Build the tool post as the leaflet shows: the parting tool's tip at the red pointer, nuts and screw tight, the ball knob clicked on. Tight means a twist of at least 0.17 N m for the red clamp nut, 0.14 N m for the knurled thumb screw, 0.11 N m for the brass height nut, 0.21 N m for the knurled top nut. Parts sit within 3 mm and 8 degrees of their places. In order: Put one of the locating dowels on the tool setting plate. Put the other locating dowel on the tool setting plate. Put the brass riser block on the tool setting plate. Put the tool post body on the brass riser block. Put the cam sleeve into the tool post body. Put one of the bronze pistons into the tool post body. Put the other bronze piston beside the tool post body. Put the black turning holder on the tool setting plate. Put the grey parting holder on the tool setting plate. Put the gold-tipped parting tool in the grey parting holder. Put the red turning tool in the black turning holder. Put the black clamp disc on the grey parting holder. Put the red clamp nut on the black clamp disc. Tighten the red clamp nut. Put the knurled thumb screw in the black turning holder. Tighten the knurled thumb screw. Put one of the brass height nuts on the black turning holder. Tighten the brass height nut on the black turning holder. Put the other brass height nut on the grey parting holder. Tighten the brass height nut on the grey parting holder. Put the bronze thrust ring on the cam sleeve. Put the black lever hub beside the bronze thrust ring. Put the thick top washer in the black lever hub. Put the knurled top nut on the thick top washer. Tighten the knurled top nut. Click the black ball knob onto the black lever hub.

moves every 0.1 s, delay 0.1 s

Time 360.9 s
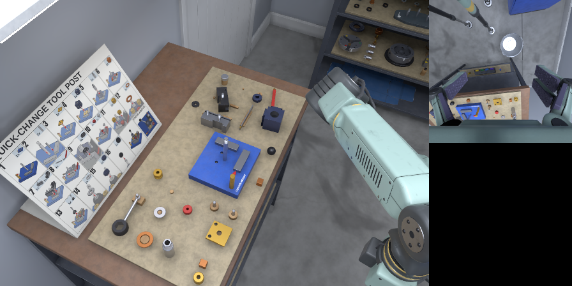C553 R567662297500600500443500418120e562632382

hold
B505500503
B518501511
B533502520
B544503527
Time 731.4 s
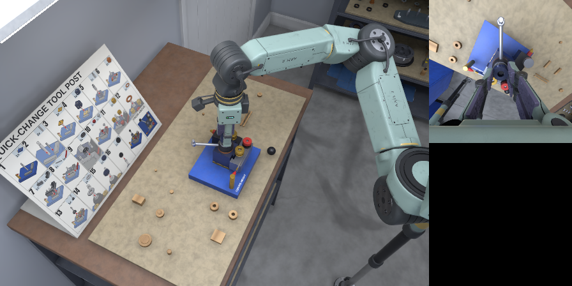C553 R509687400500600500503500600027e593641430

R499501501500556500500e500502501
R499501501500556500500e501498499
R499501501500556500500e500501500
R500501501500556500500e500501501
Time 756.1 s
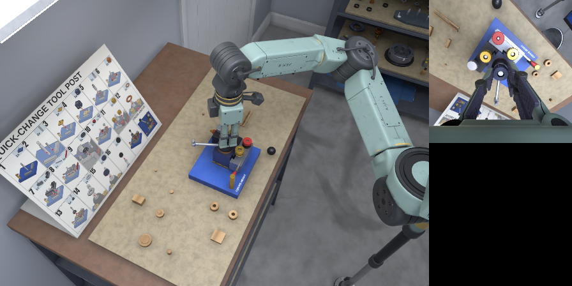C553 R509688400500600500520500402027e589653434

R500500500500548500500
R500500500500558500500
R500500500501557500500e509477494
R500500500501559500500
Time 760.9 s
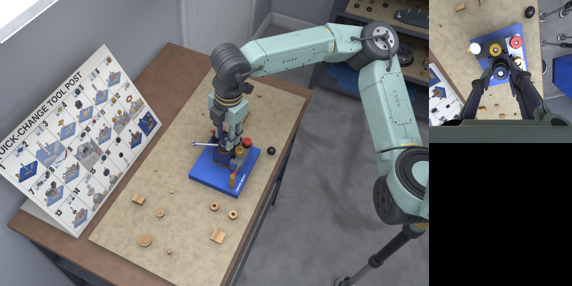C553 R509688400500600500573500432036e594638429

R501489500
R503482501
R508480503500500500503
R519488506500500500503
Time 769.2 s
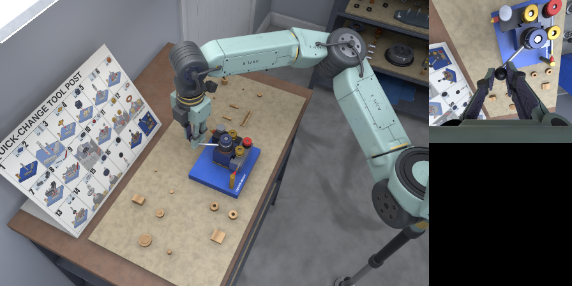C553 R487687399500600500576500435022e573639423

R500508500
R500509500
R500511500
R500511500
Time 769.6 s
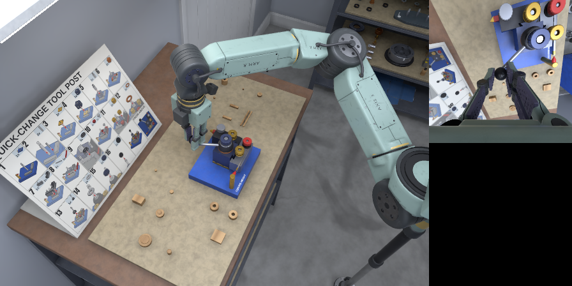C553 R487688399499600500576500435022e573639423

R500511500500500500500
hold
hold
R500510501
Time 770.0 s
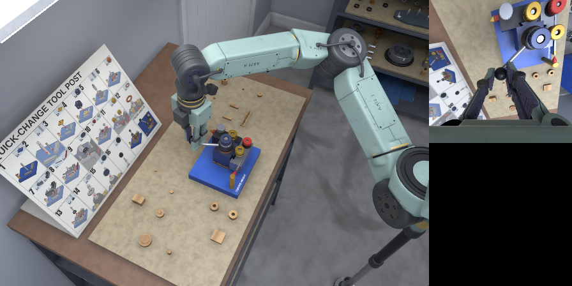C553 R487688399499600500576501435022e574639423

R500508501
R500504501
R500501500
R500499500
R500497500
Re498502500
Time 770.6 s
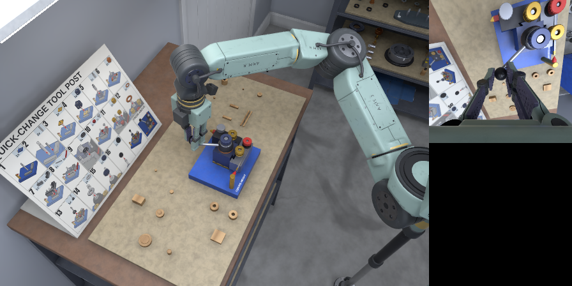C553 R487688399499600500576500435022e574639423

hold
hold
hold
R500497500500500500511
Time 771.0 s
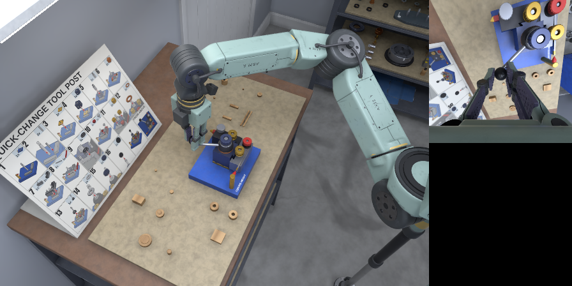C553 R487688399499600500576500435022e574640424

hold
hold
R500501500500500499500
hold
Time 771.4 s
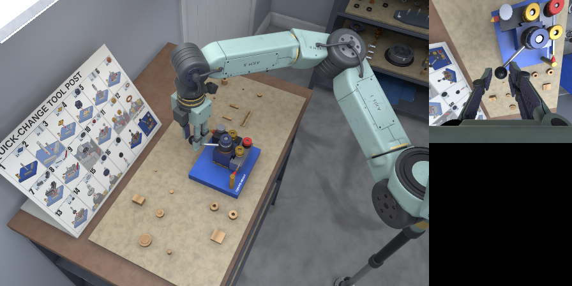C553 R487687399499600500576501435033e574639423

hold
hold
R500496500
R500490500
R500482500
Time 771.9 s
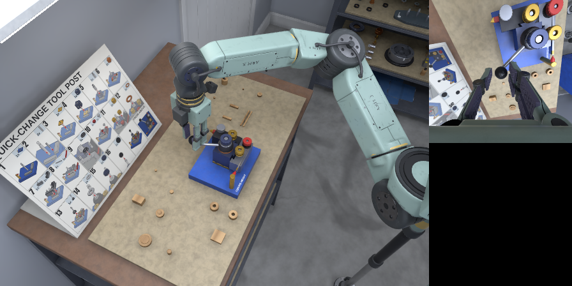C553 R487686399500600500576500435033e573639423

R501474500500500500537
R500466500
R500461500
R500459500
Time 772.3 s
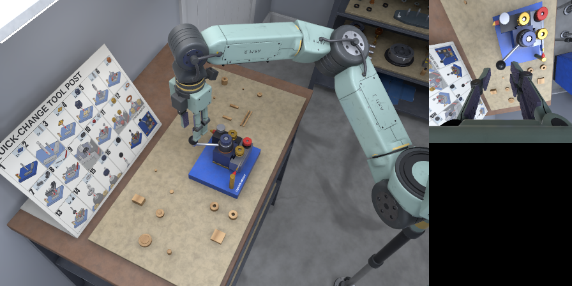C553 R487674399500600500576500435043e573635420

R500460500
R500470500
R500482500
R500492500
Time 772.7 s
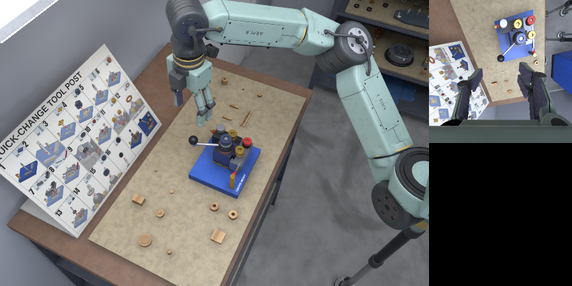C553 R487659399500600500576500435070e571628415

hold
hold
hold
hold
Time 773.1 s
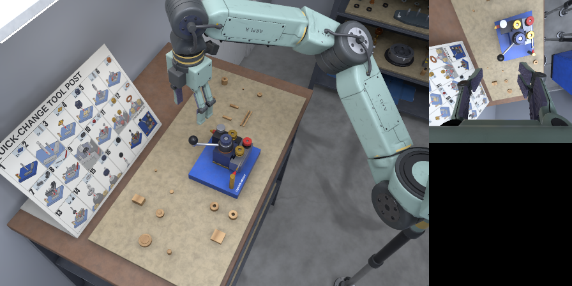C553 R487658399500600500576500435070e571627414

hold
hold
hold
hold
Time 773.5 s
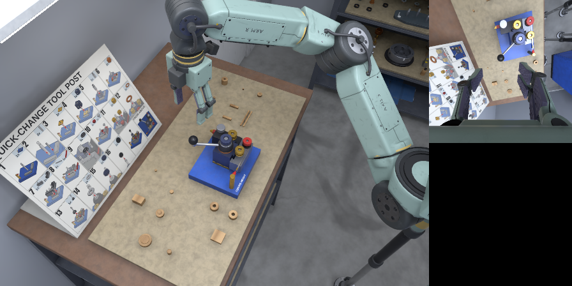C553 R487658399500600500576500435070e571627414

hold
hold
hold
hold
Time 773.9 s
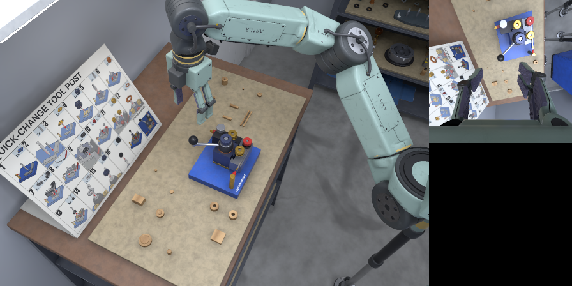C553 R487658399500600500576500435070e571627414

done
